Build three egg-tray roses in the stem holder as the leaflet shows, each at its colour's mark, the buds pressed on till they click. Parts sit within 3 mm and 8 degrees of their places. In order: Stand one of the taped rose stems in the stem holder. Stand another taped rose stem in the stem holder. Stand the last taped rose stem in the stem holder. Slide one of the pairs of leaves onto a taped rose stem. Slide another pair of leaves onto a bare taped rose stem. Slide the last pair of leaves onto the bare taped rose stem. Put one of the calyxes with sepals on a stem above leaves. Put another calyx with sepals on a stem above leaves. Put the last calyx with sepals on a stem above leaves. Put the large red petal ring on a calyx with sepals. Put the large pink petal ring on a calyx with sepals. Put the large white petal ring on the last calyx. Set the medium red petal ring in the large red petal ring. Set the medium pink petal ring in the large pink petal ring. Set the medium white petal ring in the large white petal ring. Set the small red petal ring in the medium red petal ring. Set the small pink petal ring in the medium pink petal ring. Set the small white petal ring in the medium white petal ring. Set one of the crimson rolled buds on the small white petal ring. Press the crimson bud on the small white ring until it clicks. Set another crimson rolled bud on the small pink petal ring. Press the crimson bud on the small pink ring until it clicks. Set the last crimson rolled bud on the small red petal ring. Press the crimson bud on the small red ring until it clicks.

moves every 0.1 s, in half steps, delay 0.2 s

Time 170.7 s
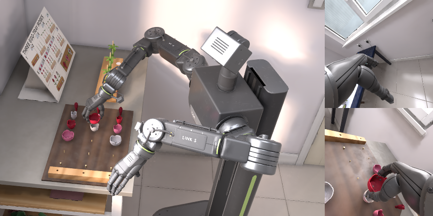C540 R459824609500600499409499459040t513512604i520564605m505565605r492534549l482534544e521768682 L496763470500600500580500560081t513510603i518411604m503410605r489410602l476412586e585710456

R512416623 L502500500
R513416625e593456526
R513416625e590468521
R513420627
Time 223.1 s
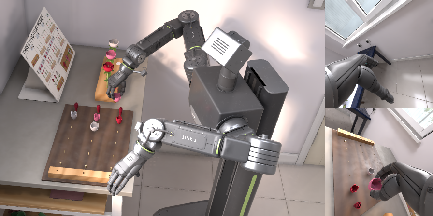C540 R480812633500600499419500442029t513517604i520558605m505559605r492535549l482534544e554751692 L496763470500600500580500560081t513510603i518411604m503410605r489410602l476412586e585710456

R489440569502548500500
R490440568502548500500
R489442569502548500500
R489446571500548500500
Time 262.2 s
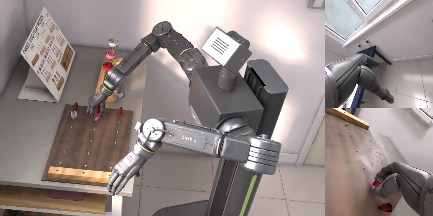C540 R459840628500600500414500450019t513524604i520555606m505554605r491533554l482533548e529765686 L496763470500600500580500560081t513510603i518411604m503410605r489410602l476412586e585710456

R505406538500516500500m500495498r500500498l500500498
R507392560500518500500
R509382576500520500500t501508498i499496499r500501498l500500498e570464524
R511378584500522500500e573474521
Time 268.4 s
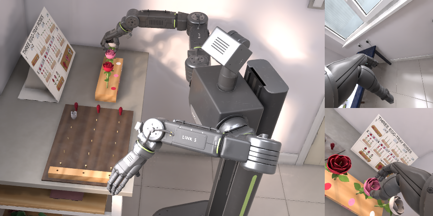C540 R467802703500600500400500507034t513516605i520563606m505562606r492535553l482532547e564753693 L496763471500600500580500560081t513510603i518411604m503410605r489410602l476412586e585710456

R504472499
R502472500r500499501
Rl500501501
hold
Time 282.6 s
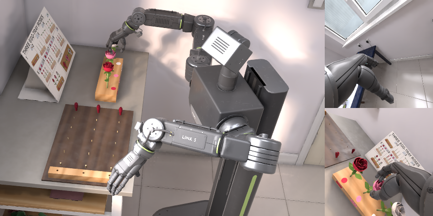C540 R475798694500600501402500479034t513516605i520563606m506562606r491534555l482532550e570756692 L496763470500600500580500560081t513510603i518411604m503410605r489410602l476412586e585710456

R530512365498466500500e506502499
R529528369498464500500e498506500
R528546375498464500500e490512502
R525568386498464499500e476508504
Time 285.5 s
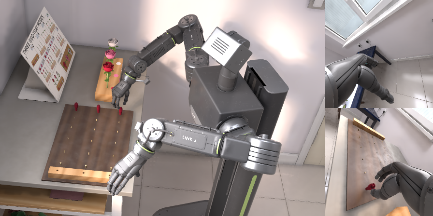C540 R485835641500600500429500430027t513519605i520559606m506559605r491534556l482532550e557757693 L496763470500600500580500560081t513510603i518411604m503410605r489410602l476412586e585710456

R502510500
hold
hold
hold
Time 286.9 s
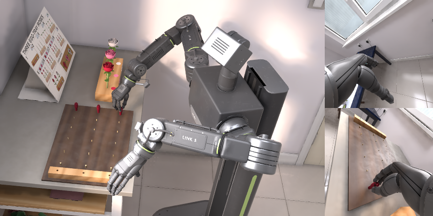C540 R485838641500600500429500430010t513526605i520548607m506549606r491534556l482532550e554757693 L496763470500600500580500560081t513510603i518411604m503410605r489410602l476412586e585710456

R502496500t501513496i499493497m500495498
R502482500l501500498e511504501
R502464500t502512496m500495497r500500498l501500498e521502501
R502450500500506500500r500500498e527498501
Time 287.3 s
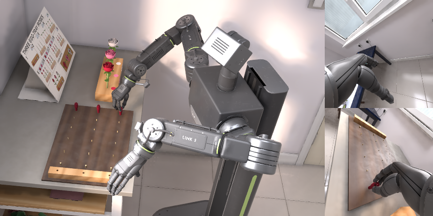C540 R485838641500600500429500430008t512527605i520548606m505549605r491534553l482533549e554757693 L496763470500600500580500560081t513510603i518411604m503410605r489410602l476412586e585710456

R501440504500512500500r500500498l500500498e531496500
R498420517500520500500e550494502
R494398534500528500500r500500498l500500498
R492380549500534500500t502513496i498492497r500500498
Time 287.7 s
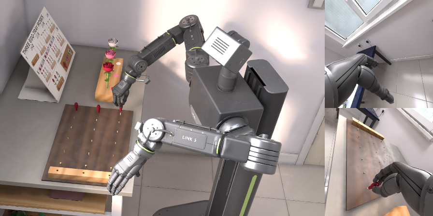C540 R485831641500600500427500431008t512527604i521547606m506549605r492534551l483533546e558757693 L496763470500600500580500560081t513510603i518411604m503410605r489410602l476412586e585710456

R492372558500540500500t502514496m499494498r500501498l500501498
R491370562500542500500t503516494i497491496m499493497r500501498
R488370567500544500500t503516495e538498497
R485380578500544500500r500501499l500501499
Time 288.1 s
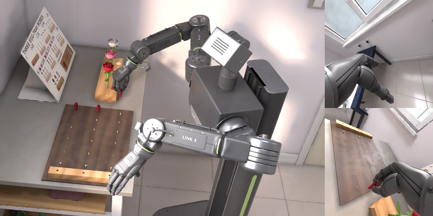C540 R483814648500600500416500445008t512528604i521547606m505549605r492534549l482533544e568756692 L496763470500600500580500560081t513510603i518411604m503410605r489410602l476412586e585710456

R484392593500546500500i498491497
R481416612500548500500
R478440625500548502500
R474466634500548500500
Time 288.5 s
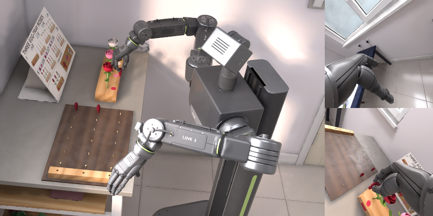C540 R481794660500600500405500468007t513528604i520548606m505549605r492535548l482534543e573755692 L496763470500600500580500560081t513510603i518411604m503410605r489410602l476412586e585710456

R474482641500546500500e488494501
R472492643500544500500e480500503
R473498645502544501500t501514495r500501499l500501500e476502504
R473500645502544501500
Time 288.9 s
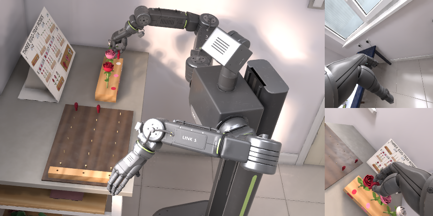C540 R477786681500600499400500494007t513529604i521547606m505549605r492535547l482535543e573753691 L496763470500600500580500560081t513510603i518411604m503410605r489410602l476412586e585710456

R475500645504544501500
R475500645502542501500
R474500641502542501500
R478500623502538501500
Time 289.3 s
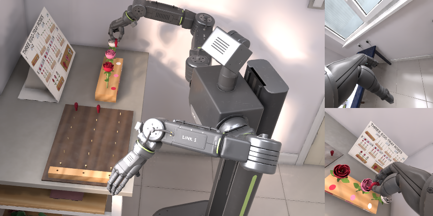C540 R473786705500600498402500519007t513529604i521547606m505549605r492536547l482535543e569753692 L496763470500600500580500560081t513510603i518411604m503410605r489410602l476412586e585710456

R483500597504530499500
R491500562504520499500
hold
hold
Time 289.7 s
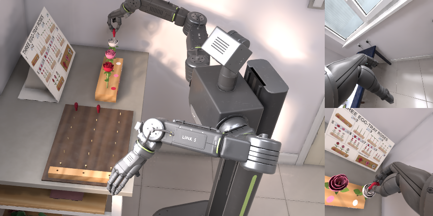C540 R469786726500600498408501539007t513529604i521547606m505549605r492536547l482535543e560753693 L496763471500600500580500560081t513510603i518411604m503410605r489410602l476412586e585710456

hold
R502498500502500501500
hold
hold
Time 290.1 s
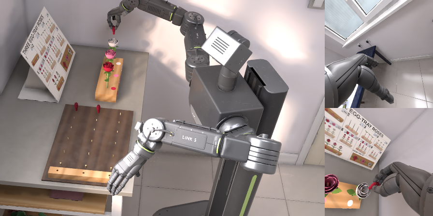C540 R468786730500600499410500543007t513529604i521547606m505549605r492536547l482535543e558753693 L496763470500600500580500560081t513510603i518411604m503410605r489410602l476412586e585710456

hold
Rt500514495i497490496
hold
hold
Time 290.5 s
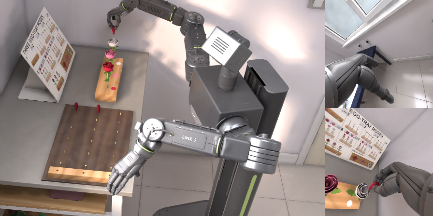C540 R468786730500600500410500543007t513529604i521547606m505549605r492536547l482535543e558753693 L496763471500600500580500560081t513510603i518411604m503410605r489410602l476412586e585710456

hold
hold
hold
R503496497
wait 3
R501510498
R501522498
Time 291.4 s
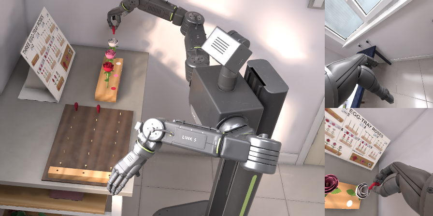C540 R468786730500600500410500543007t512528604i520547606m505549605r492536547l482535543e558753693 L496763471500600500580500560081t513510603i518411604m503410605r489410602l476412586e585710456

R501532496
R501534496
R501530496
R501526498
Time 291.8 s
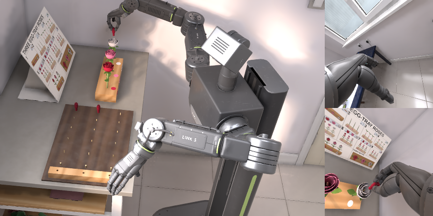C540 R468789730500600500410500543007t512528604i520547606m505549605r492536547l482535543e558753693 L496763471500600500580500560081t513510603i518411604m503410605r489410602l476412586e585710456

R502520500
R502516500
R502514500
R502514500
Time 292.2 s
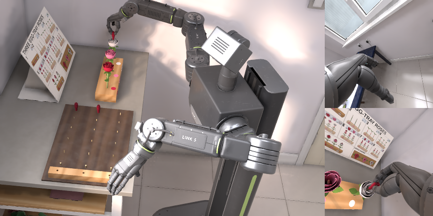C540 R468794729500600500410500543007t512528604i520547606m505549605r492536547l482535543e559753693 L496763471500600500580500560081t513510603i518411604m503410605r489410602l476412586e585710456

R503518497
R503520497
R503522497
R503522497
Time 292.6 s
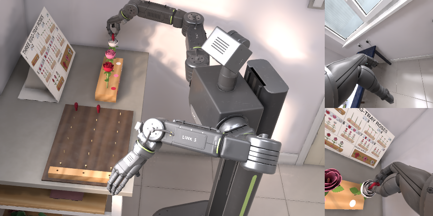C540 R468797729500600500410500543007t512528604i520547606m504549605r492536547l482535543e559754693 L496763471500600500580500560081t513510603i518411604m503410605r489410602l476412586e585710456

hold
hold
hold
hold
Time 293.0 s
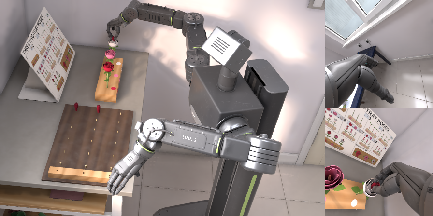C540 R468801729500600500410500543007t512528604i520547606m505549605r492536547l482535543e559754693 L496763471500600500580500560081t513510603i518411604m503410605r489410602l476412586e585710456

R502498500t500511496i499493497m500495497
Rt500504499i500497499m500498499
Rt500499500i500501500m500501500
Ri499502500m500501500
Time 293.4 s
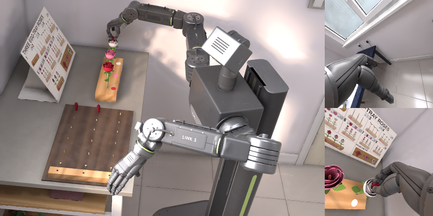C540 R468801729500600500410500543008t512528604i520547605m504549605r492536547l482535543e559754693 L496763471500600500580500560081t513510603i518411604m503410605r489410602l476412586e585710456

Rt500499500i499502500m500502500
Rt500498500i499503500m500502500
Rt501494500i500507500m500506500r500499501l500499501
Rt501492500i500511500m500508500l501498504
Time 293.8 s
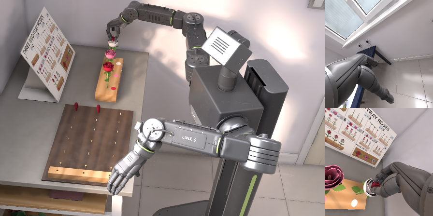C540 R468801729500600500410500543012t512526605i520550606m504551605r492536547l482535543e559754693 L496763471500600500580500560081t513510603i518411604m503410605r489410602l476412586e585710456

Rt501495500i500508500r500498505l500499503
Rm501503500r500499504l501499504
Rl500499503
Rr500500502l500499503
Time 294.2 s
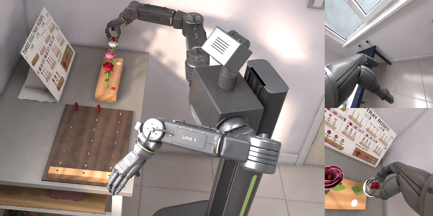C540 R468801729500600500410500543027t512519605i519559606m504559605r492534550l482534546e559754693 L496763471500600500580500560081t513510603i518411604m503410605r489410602l476412586e585710456

Ri501499500l500499502
Rr500500502l500500502
Rl501500501
Rr500500502
hold
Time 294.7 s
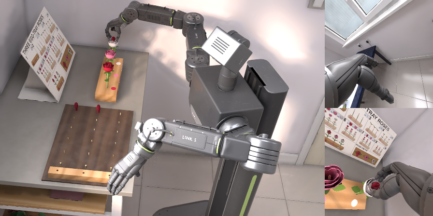C540 R468801729500600500410500543028t513519605i520559606m505559605r492534553l482532549e559754693 L496763471500600500580500560081t513510603i518411604m503410605r489410602l476412586e585710456

hold
R503488497r500500501
R501478498
R502470500e498506500
R502470500
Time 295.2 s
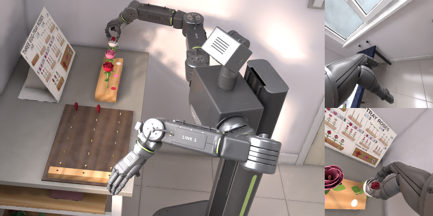C540 R468800729500600500410500543027t513519605i520559606m505559605r492534555l482533550e559754693 L496763471500600500580500560081t513510603i518411604m503410605r489410602l476412586e585710456

R495476503
R486484510
R479492514
R479498514
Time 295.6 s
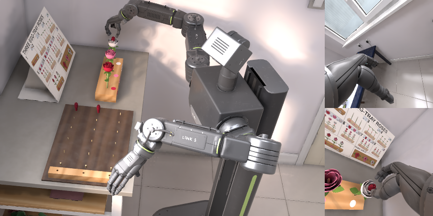C540 R467796729500600500410500543027t513519605i520559606m505559605r492534555l482533550e558755693 L496763471500600500580500560081t513510603i518411604m503410605r489410602l476412586e585710456

R486504510
R493508506
R500512502
R502512500
